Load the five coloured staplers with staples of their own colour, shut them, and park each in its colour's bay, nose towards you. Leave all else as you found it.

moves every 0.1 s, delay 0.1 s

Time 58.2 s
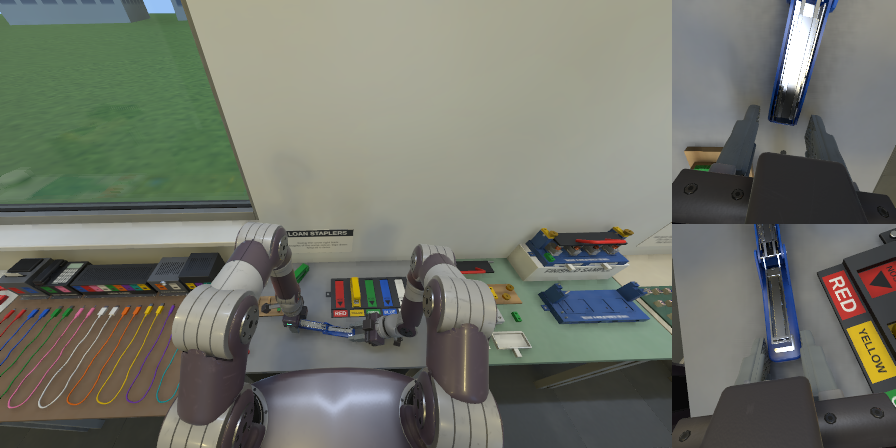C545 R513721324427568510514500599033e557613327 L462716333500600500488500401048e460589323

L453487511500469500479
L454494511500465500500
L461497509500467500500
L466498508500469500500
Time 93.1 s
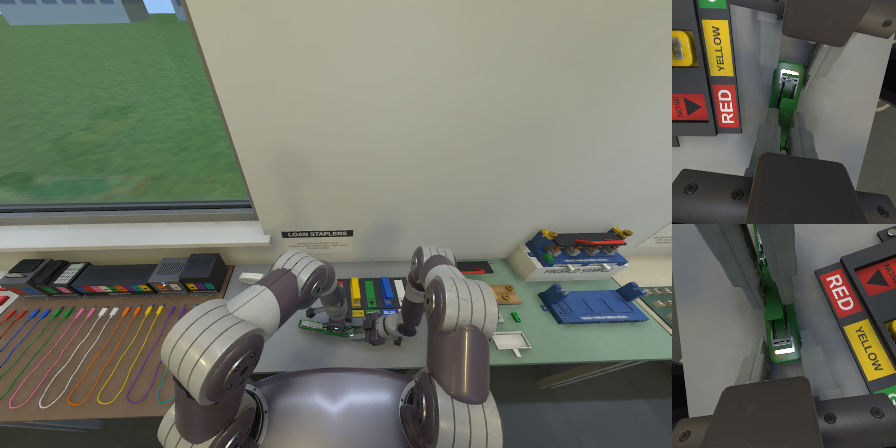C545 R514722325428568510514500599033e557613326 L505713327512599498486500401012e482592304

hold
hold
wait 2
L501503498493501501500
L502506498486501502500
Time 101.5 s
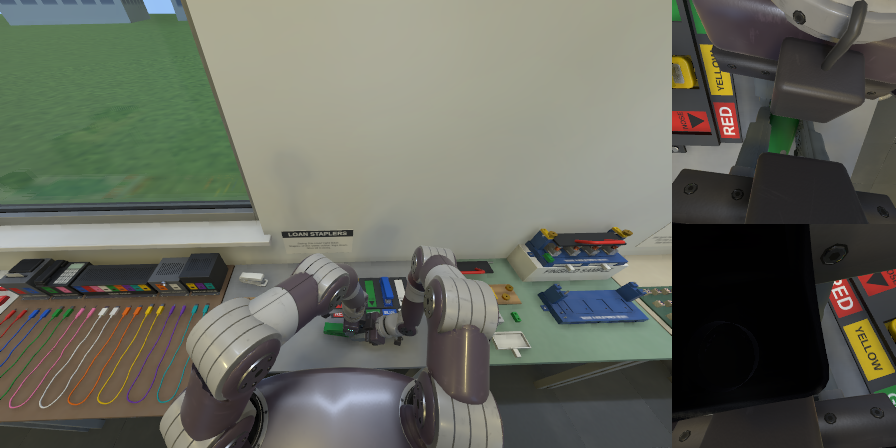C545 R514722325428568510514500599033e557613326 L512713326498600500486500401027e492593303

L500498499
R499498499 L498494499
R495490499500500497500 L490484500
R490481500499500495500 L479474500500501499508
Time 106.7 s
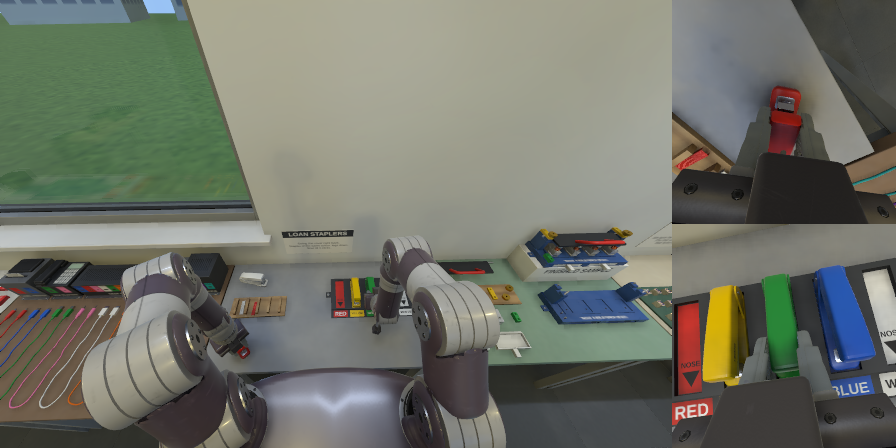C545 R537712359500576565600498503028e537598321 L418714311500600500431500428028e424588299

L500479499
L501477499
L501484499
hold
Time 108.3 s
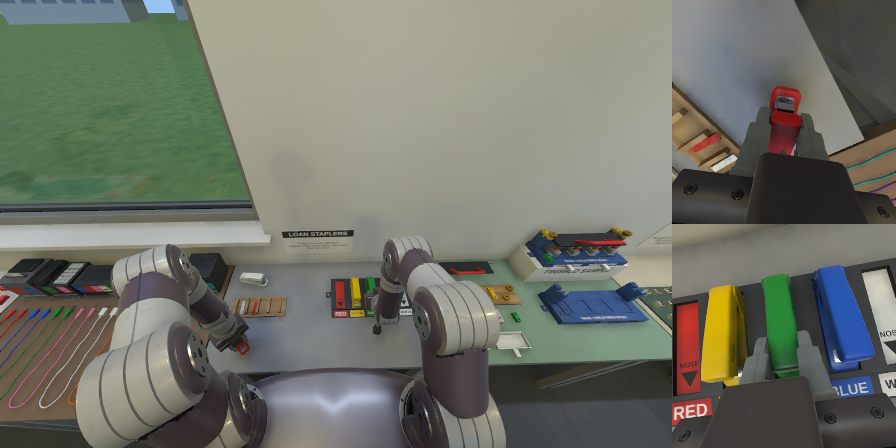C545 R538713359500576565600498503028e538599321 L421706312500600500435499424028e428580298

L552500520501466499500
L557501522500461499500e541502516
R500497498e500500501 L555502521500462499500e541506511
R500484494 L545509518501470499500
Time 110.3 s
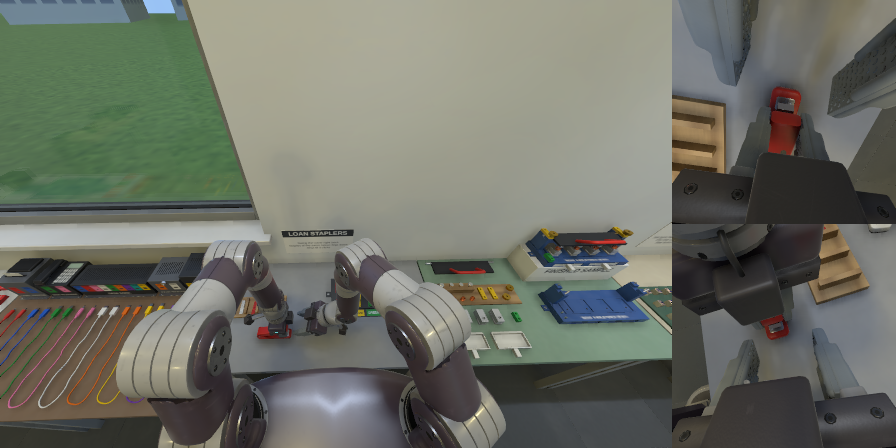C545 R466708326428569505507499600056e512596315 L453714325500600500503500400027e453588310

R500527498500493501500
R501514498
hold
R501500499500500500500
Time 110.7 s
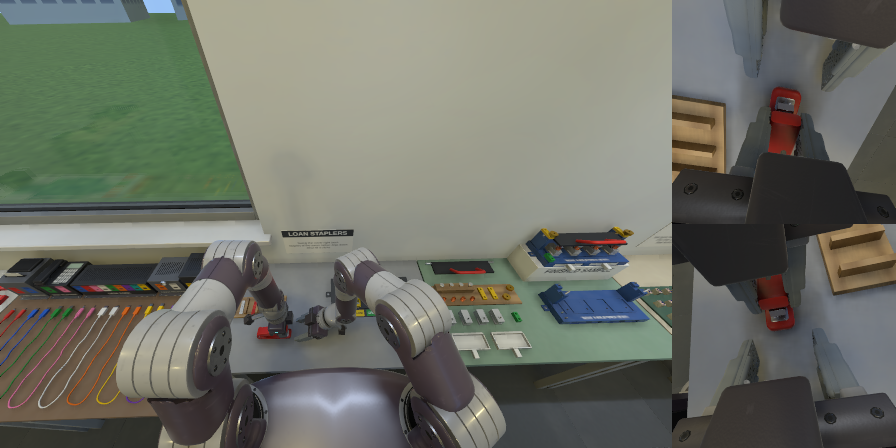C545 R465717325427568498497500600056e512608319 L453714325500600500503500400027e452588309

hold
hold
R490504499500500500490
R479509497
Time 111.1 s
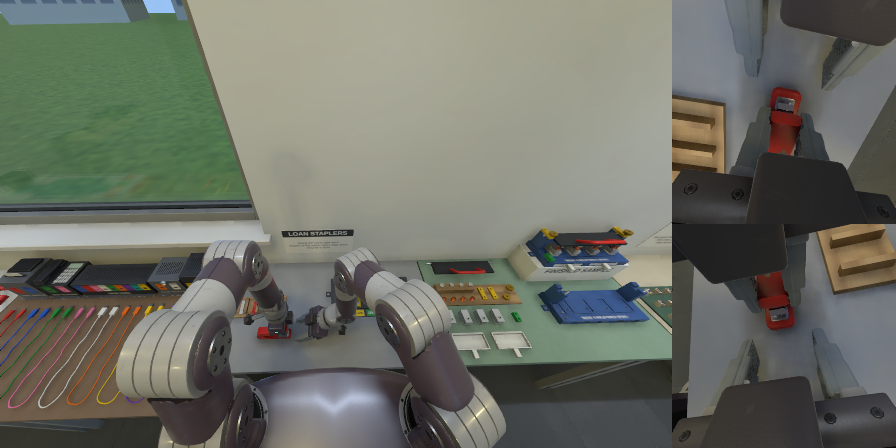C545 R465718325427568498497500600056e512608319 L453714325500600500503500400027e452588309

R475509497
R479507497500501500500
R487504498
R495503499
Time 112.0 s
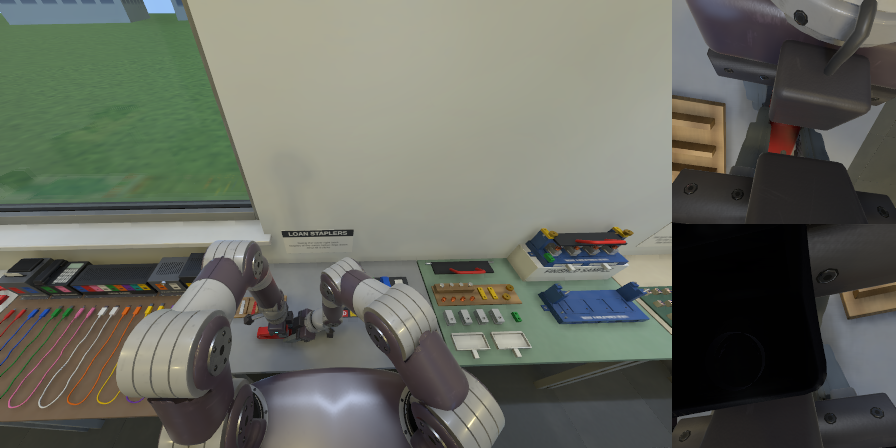C545 R455722325427569498498500600046e504614316 L453714325500600500503500400027e452588310

R500501502501500500467
hold
hold
hold
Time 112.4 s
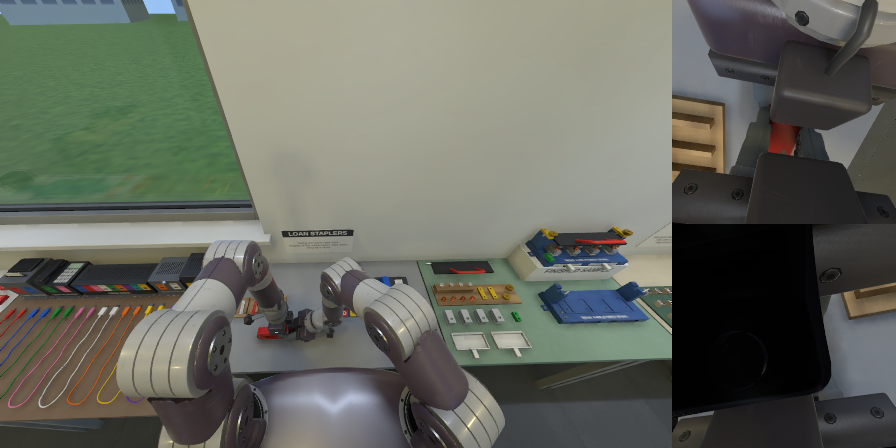C545 R455722325427569498497500600033e504614316 L453714325500600500503500400027e452588310

L500496499500500498500
L499493500500500495500
R500502500 L497490499500500492500
L496486499500500490509
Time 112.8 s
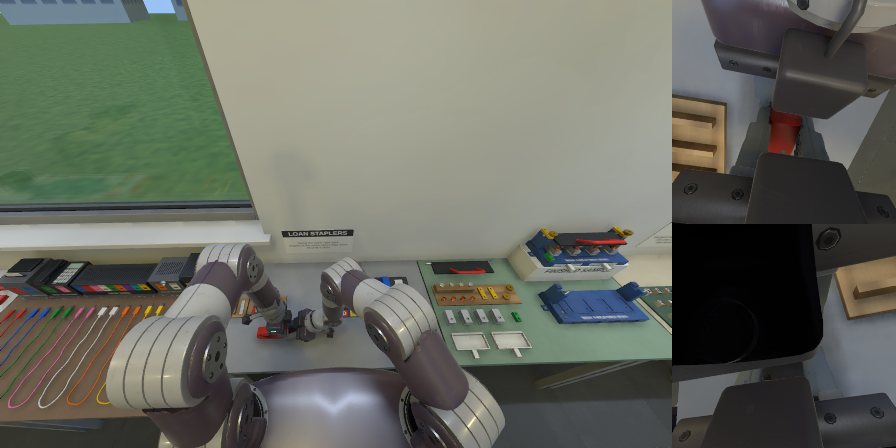C545 R454722325427568498497500600033e504614316 L452713325505600500503500400027e450588307

L494482498500500491500e485491486
L491479498500500495500
L486476499
L480474498500499502500
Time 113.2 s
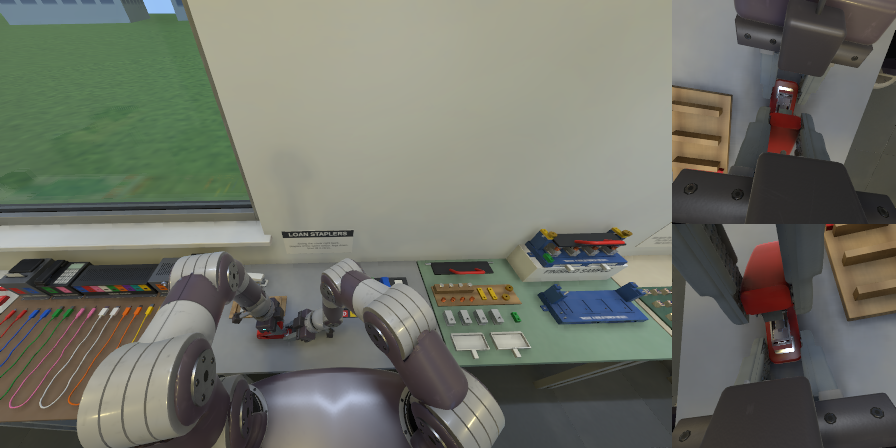C545 R454723325427568498497500600033e505615316 L449706325517599500503500400028e444586300

L471475498500499504500
R501502499 L463478498500500505500
L456486498500500506500
L452494498500500506500
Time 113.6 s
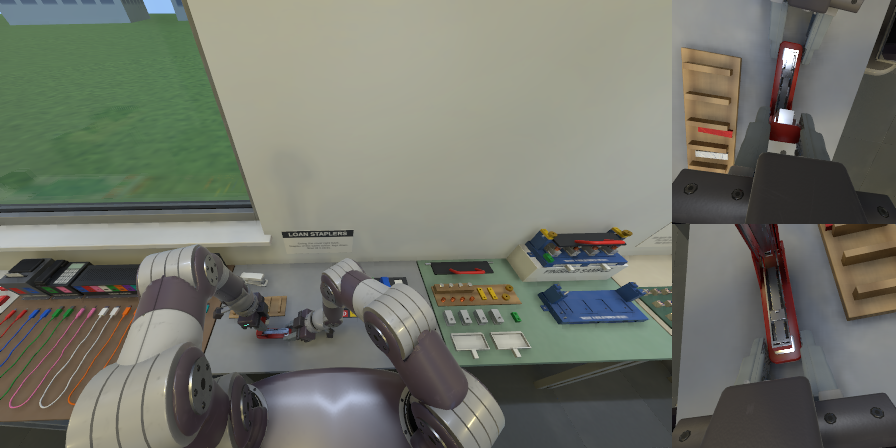C545 R454723325426568498497500600033e504615316 L436697325514599501503500400028e439578296

L453504498500500507500
L455512498499500507500e477509510
L460520497499500507500e477516513
L465526497500500507500
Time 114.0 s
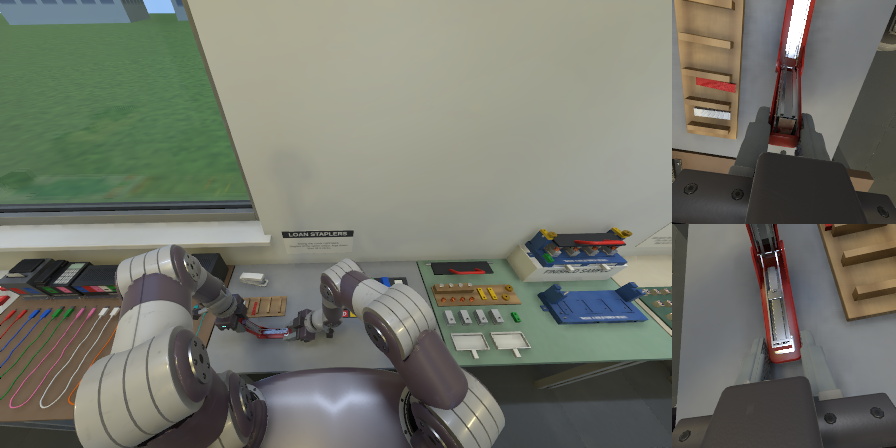C545 R454723325427568498497500600033e504615316 L418701324507600500503500400029e430580297

L474529498500500506500
L482531498500500505500
L490530499
L495528499
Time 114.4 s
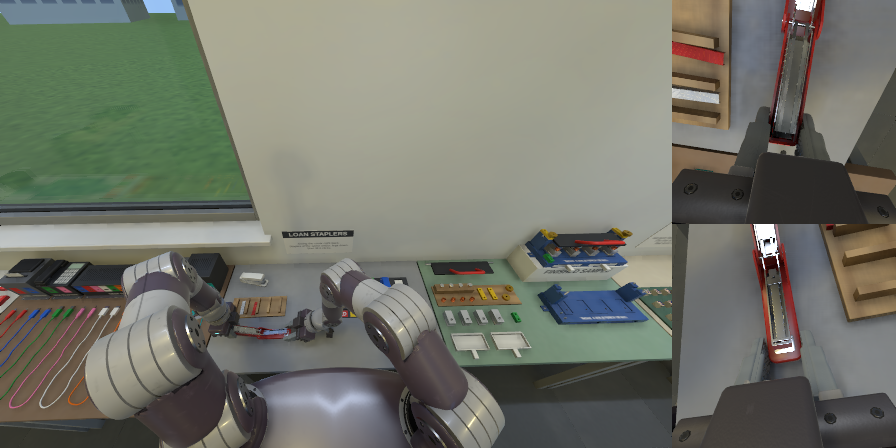C545 R454723325427568498497500600033e505615316 L408714324501600501503501400028e422590301

L499522499
L502517499
L502508499
L502503499499500500520
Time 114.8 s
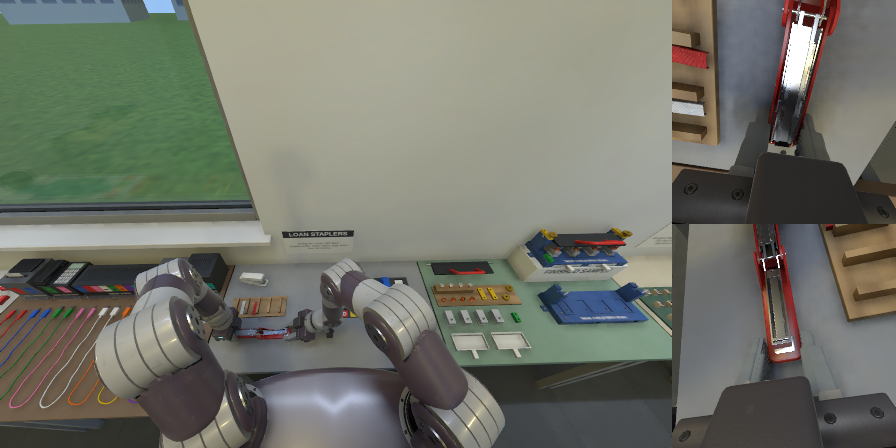C545 R454723325427568498497500600033e505615316 L407722324500600500503500400028e420598304

hold
L501501499500500500500
hold
hold
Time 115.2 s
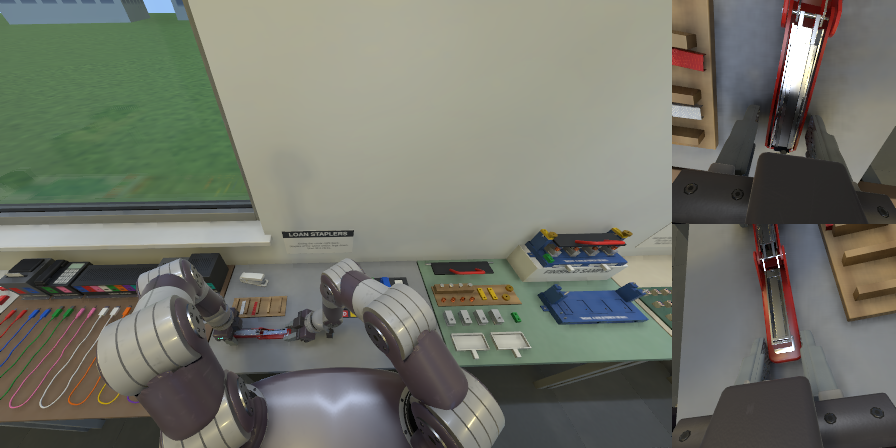C545 R454723325427568498497500600033e505615316 L408723324500600500503500400048e420600304

hold
L500498499
L495491499
L490482499
L484470500
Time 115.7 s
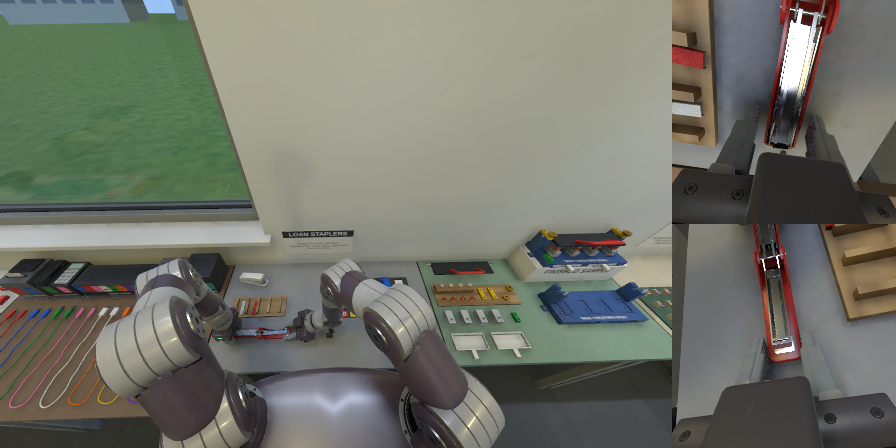C545 R454723325427568498497500600033e505615316 L407722324500600500503500400048e420598304

L483462503
L496465518
L513474534500499500519
L527487545
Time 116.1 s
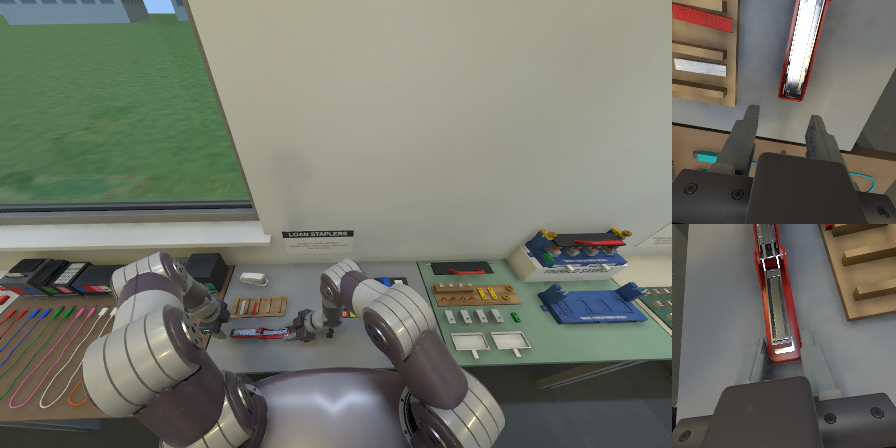C545 R454723325427568498497500600033e505615316 L401709327500600500503500400048e420588302

L533497546
L531507540
L524515530
L514519517
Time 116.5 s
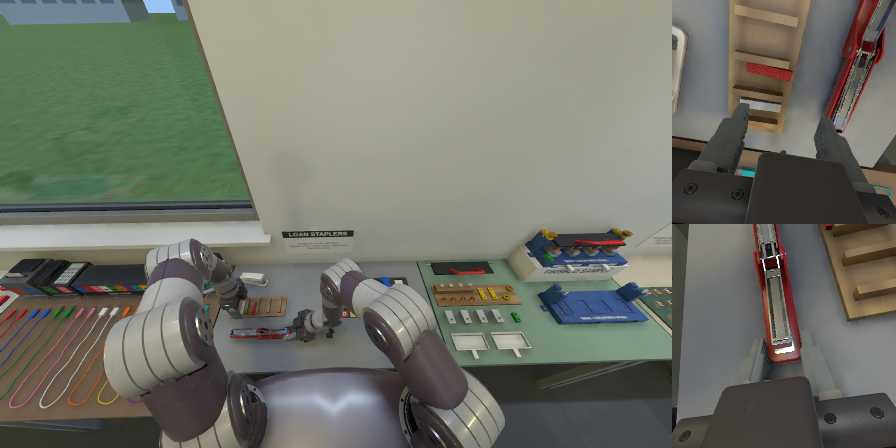C545 R454723325427568498497500600033e505615316 L413707345500600500504500400067e428590310

L506518506
L502511500
hold
L501500499
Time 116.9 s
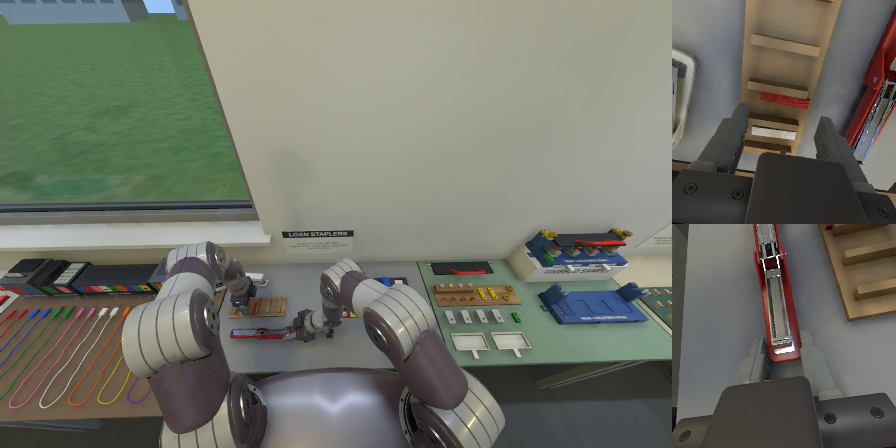C545 R454723325427568498497500600033e505615316 L416714349500600500504500400067e429597314

hold
hold
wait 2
L502498500
hold
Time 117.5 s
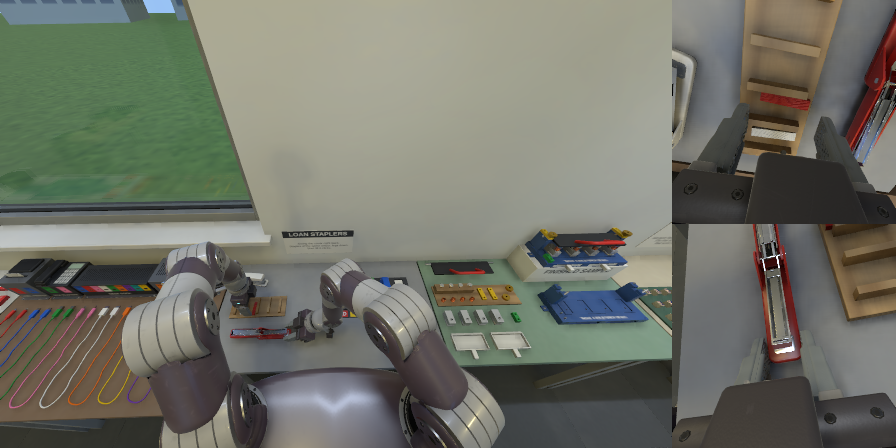C545 R454723325427568498497500600033e505615316 L416714349500600500504500400067e429597314

hold
hold
L501509499500499500500
L502518499
L502519499
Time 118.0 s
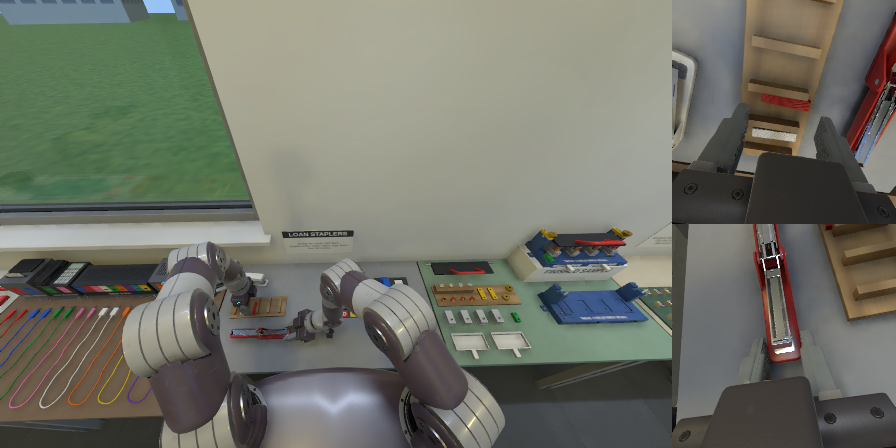C545 R454723325427568498497500600033e504615316 L416715349500600500505500400067e429598315

L501513500
L501507499
L501503499
hold
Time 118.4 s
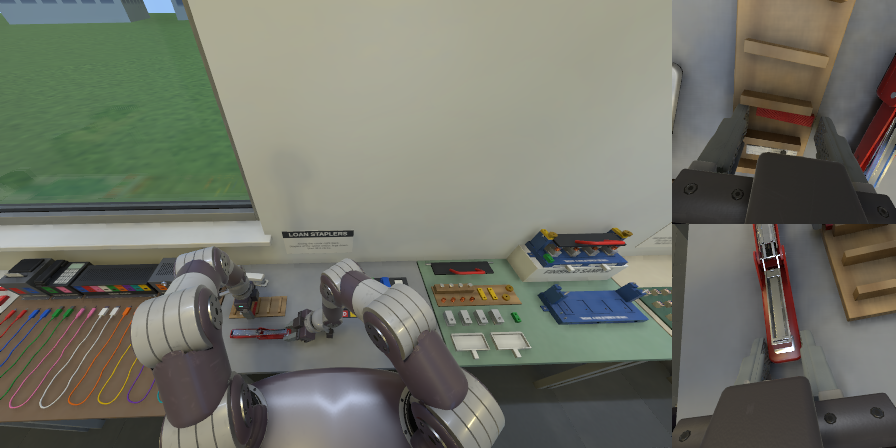C545 R454723325427568498497500600033e505615316 L417722349500600500505500400067e429603316

L500499500500500500486
L500499500
hold
hold
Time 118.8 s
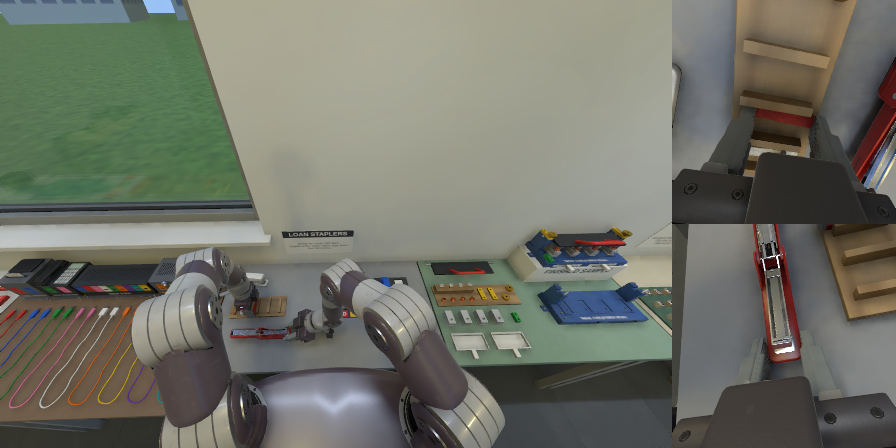C545 R454723325427568498497500600033e505615316 L416722349500600500505500400056e429604316

hold
L500497499500500501496
L500494499
L500490499
L500484499
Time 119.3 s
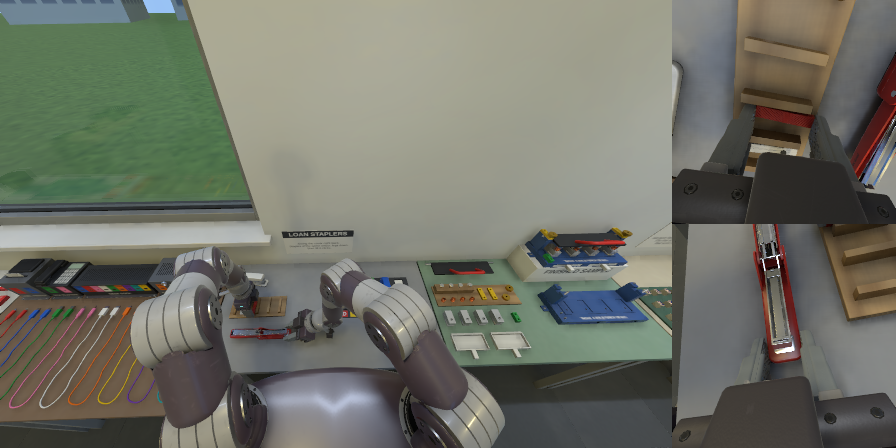C545 R454723325427568498497500600033e504615316 L416720349500600500505500400056e429603316

L501473498500498500500
L504464496499493499500
L514468487498480499500
L524479479497466499500
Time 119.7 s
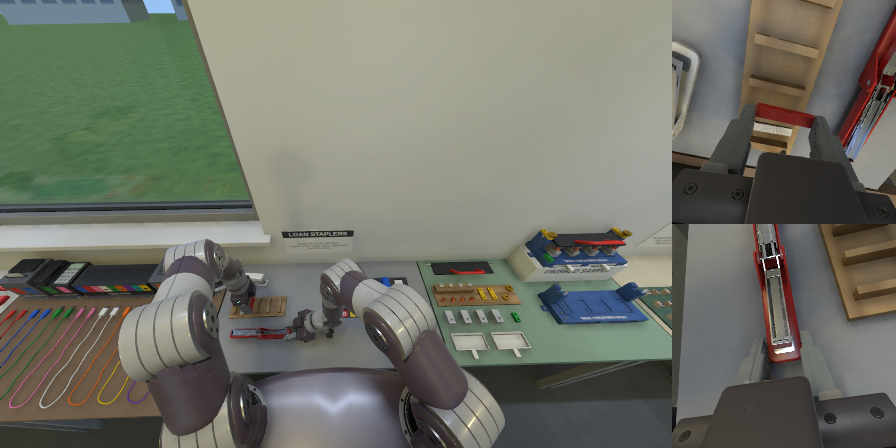C545 R454723325427568498497500600033e504615316 L417709348500600500513500401056e430594314

L529490475496457498500e515485489
L530496474496454497500e514491489
L529499474496453497500
L529499475497453497500
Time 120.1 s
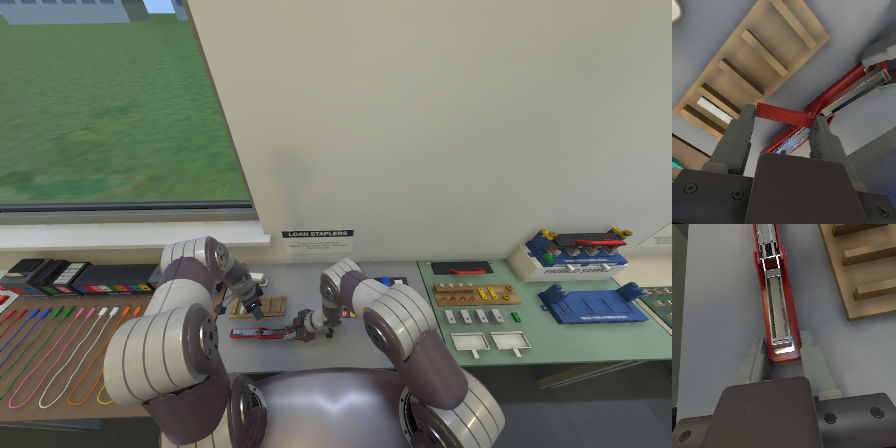C545 R454723325427568498497500600033e504615316 L428705338503600496567495426056e435586309

L530500475498453496500
L531502475498454495500
L529507476499458495500
L526513479499465496500
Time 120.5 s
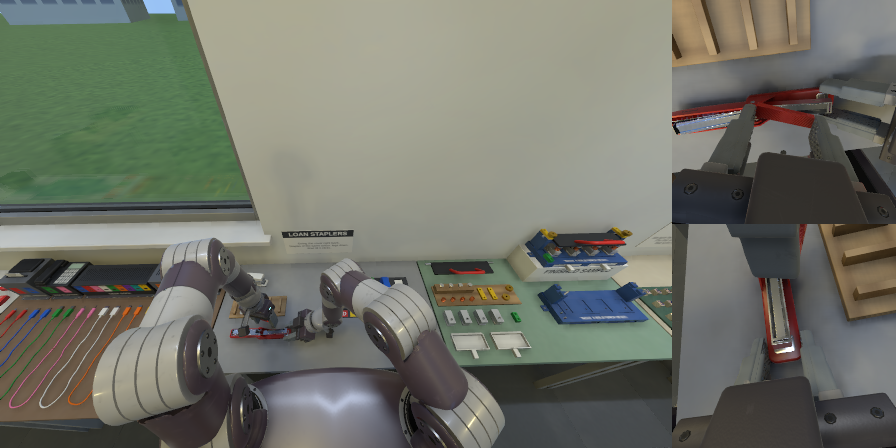C545 R454723325427568498497500600033e504615316 L440706328510599498598489483056e439583305

L516518486500478498500
L507519494
L502512498
hold
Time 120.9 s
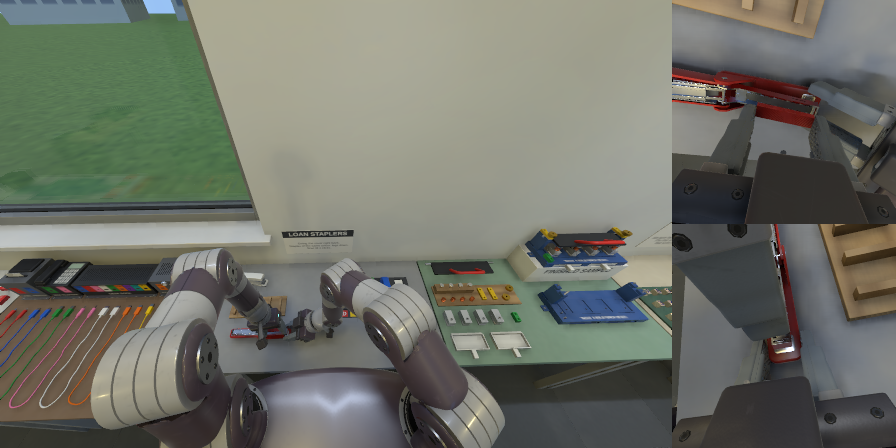C545 R454723325427568498497500600033e504615316 L446713324513599500599487509056e442588304

hold
hold
hold
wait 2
L499502499493501499500
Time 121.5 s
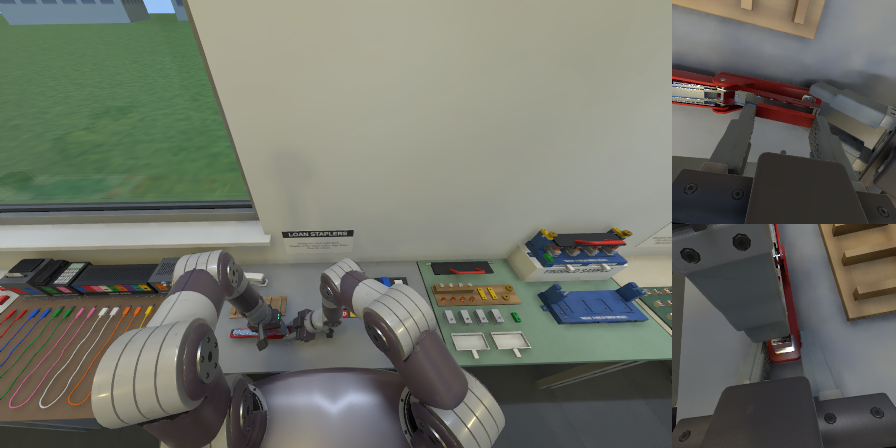C545 R454723325427568498497500600033e504615316 L446713323513599501599487509056e442589303

L497504499485501499500
R502502499500500500500 L498506500482502500500
L500505501483502500500
L501503500490501500500
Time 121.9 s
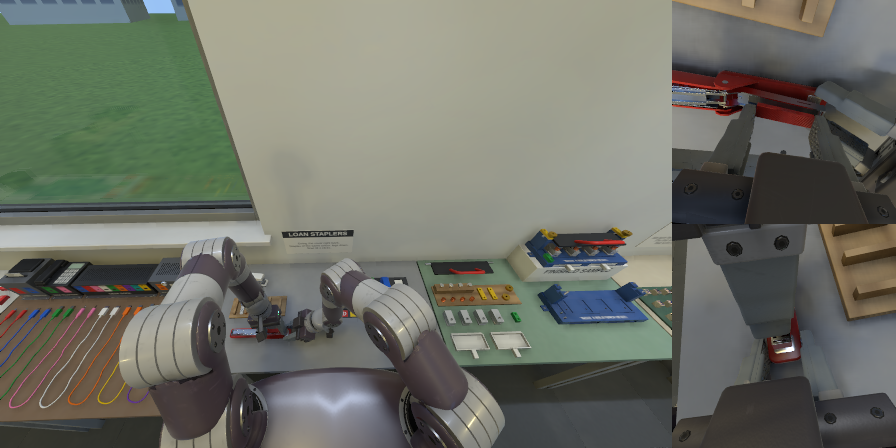C545 R454723325427568498497500600033e505615316 L445715323514598484599487509056e440591314

L501502499
hold
L501501501
L501500502
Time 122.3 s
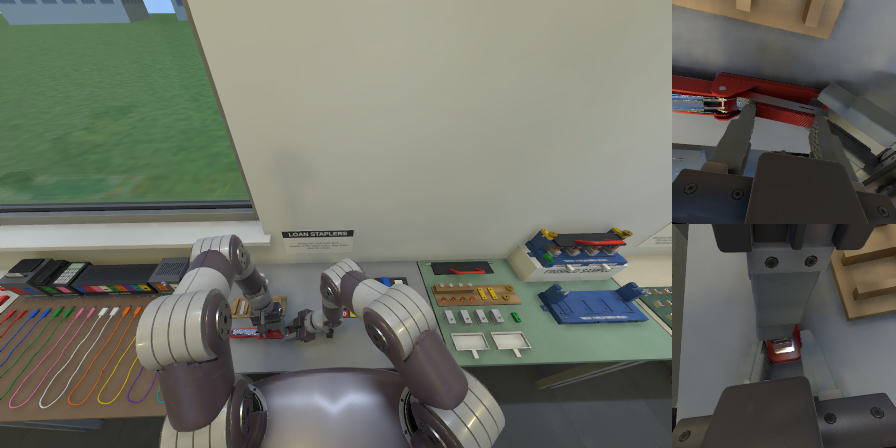C545 R454723325427568498498500600033e504615316 L445716323514596475599488509056e440594318

L501501502503500500500
L501501502509499501500
L501501501514498501500
L501501501516497501500
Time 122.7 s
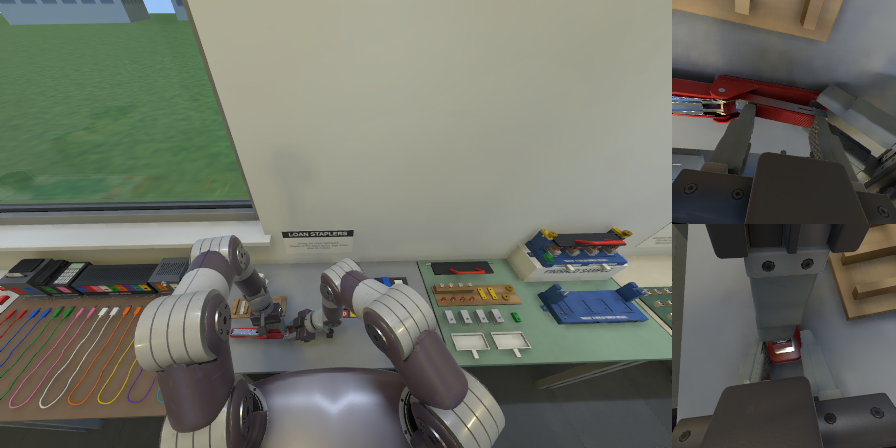C545 R454723325427568498498500600033e505615316 L445717324514597480599488509056e440594317

L500501500516498501500
L499500500510499501500
hold
hold
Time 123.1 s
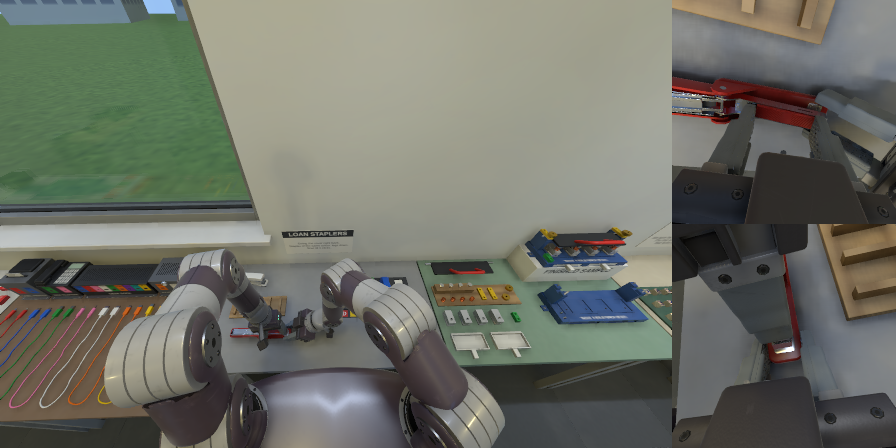C545 R454723325427568499498500600033e504615317 L445717324513599500599487509056e441593307

hold
hold
L500500499
L500500498501499501510
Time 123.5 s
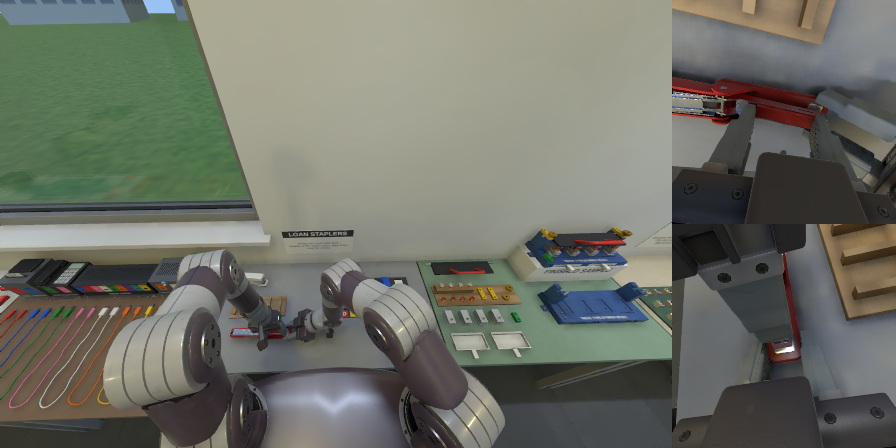C545 R454723325427568498498500600033e504615316 L445717324513599500599487509056e441593306

L501500498500499501506
L502500499500500500500
hold
L501500499
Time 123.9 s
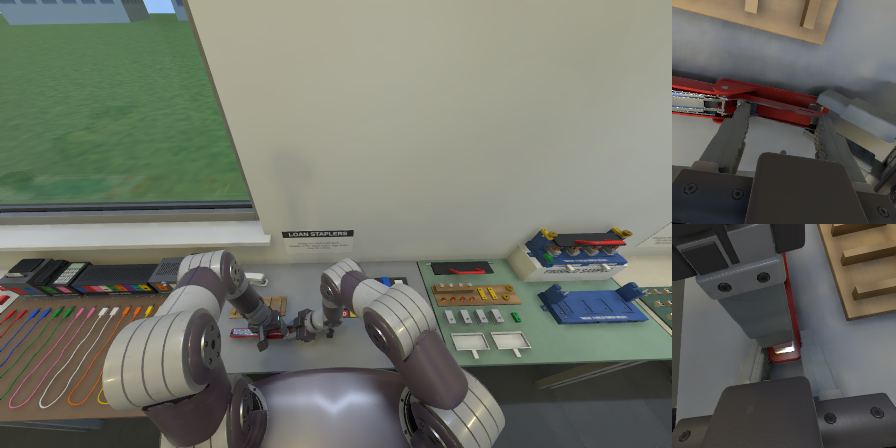C545 R454723325427568498498500600033e505615316 L445717324513599500599487510066e441593306

hold
L500498499
L499489498
L498481499
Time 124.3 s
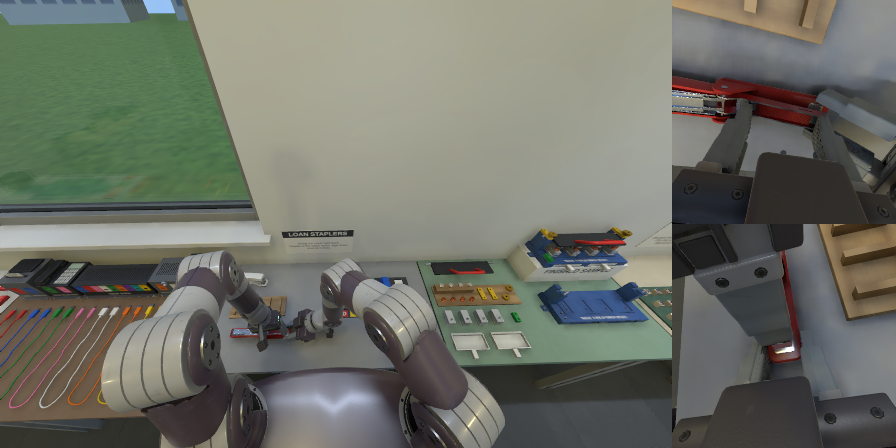C545 R454723325427568498498500600033e505615316 L445717324513599500599487509062e441593306

L499485499
L500494499
hold
hold
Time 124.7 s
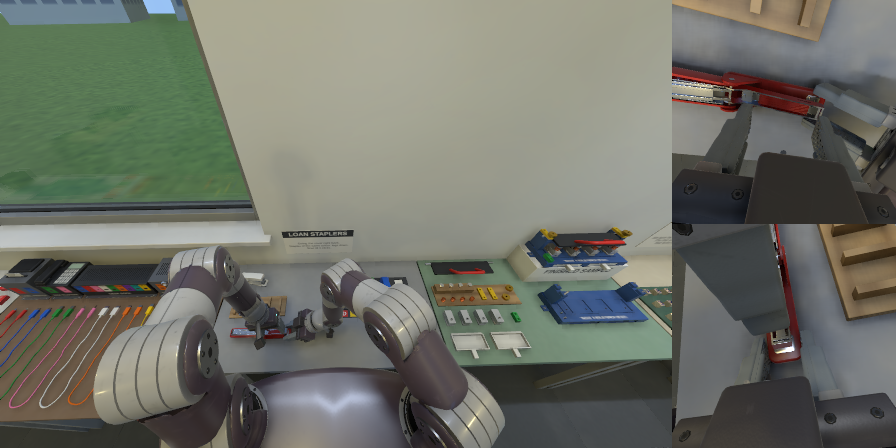C545 R454723325427568498498500600033e505615316 L444712324513599501599487509062e440588305

L490495501500512501486
L478492502500525502500
L469493502500535503500
L466496500501541504500
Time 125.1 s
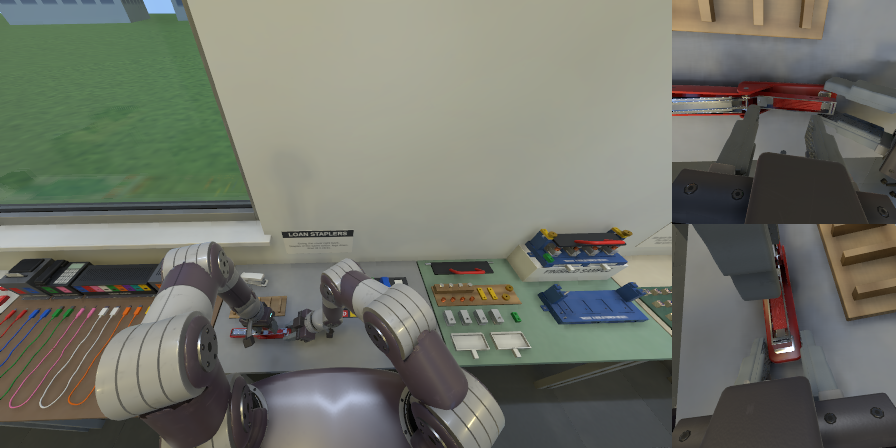C545 R454723325427568498498500600033e504615316 L438710325512599498598488486048e438586306

L467498498502544504500
L468499498502544504500
L469500498502544504500
L468500499503545504500
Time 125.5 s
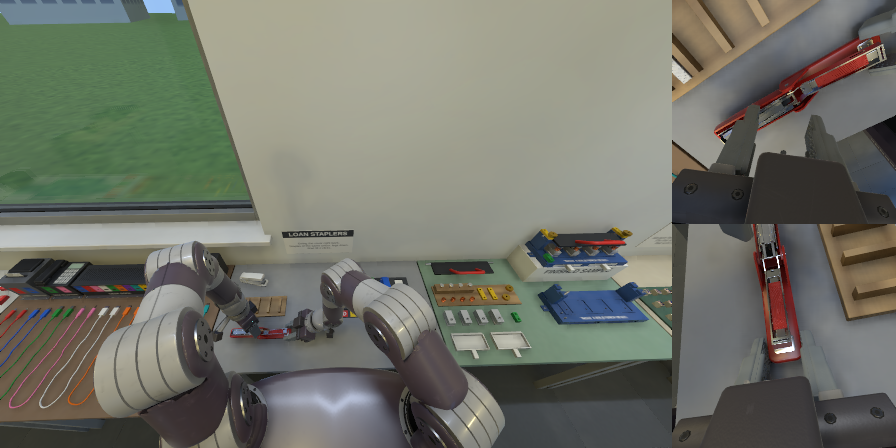C545 R454723325427568498498500600033e505615316 L424710324505600495572493431048e431586305

L467502499504545503500
L467506499503542502500
L473515499503534502500
L481522499502524502500
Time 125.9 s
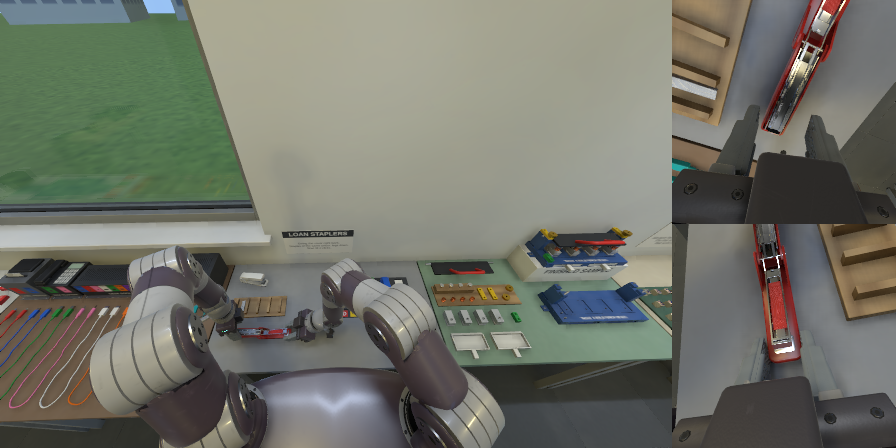C545 R455723325427568498498500600033e505615316 L411712324501600498519498402048e424588304

L491524499501512501500
L497521500501504501500
L500513500
L501504499501500501479
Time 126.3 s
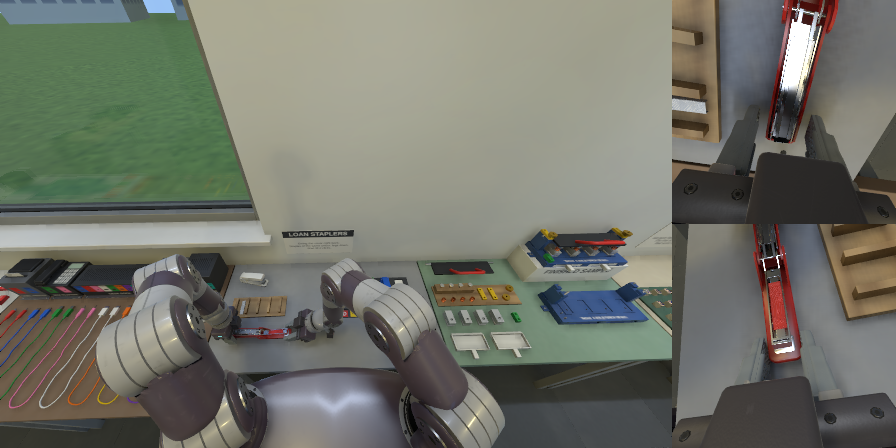C545 R455723325427568498498500600033e505615316 L407722324500600500503500400048e420597305

hold
L501499499500500500500
L501499499
hold
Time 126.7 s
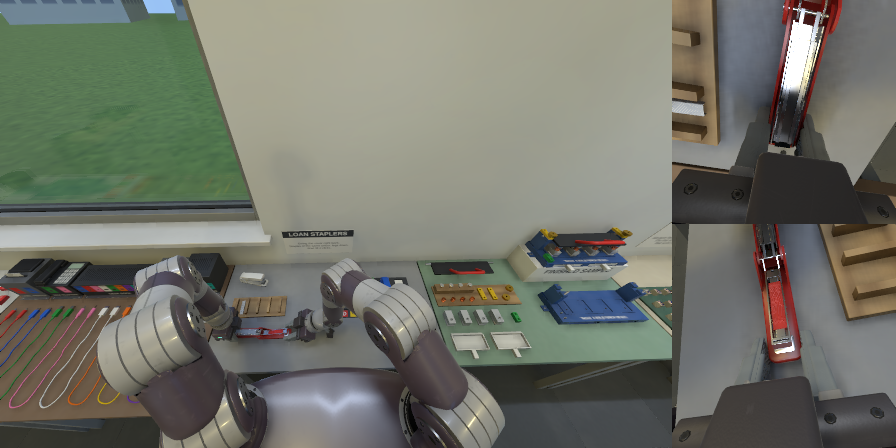C545 R455723325427568498497500600033e505615316 L407722324500600500503500400028e419598305

hold
L500493499
L499487499
L499480499
L501474500
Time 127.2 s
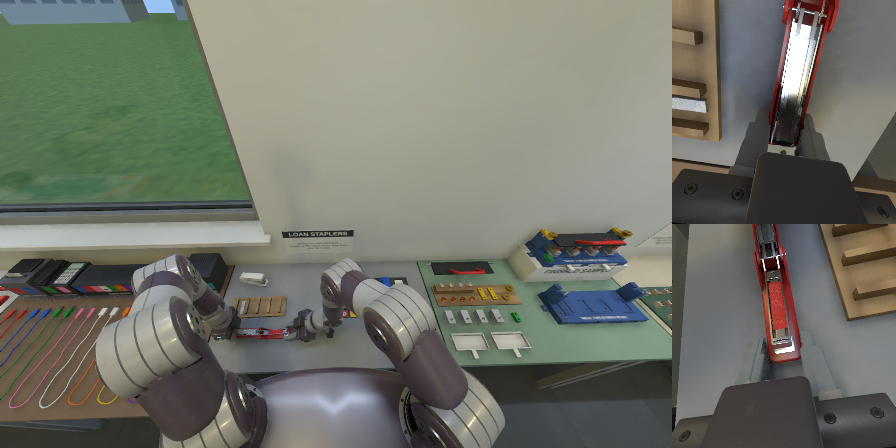C545 R454723325427568498497500600033e505615316 L407720324500600500504500400028e419596305

L506469500
L513465500
L522465501
L531467501
